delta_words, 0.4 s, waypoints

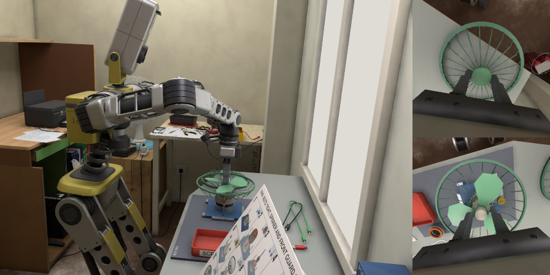R 89 443 1192, 0 100 0, 10 0 99, 42. L 108 533 1512, 0 100 0, 11 0 99, 45. Base. Camera 579, 1 25 97, 100 -4 0

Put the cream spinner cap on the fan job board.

R up 1 close 42 L up 2 tipaway 0 open 17 B500500500
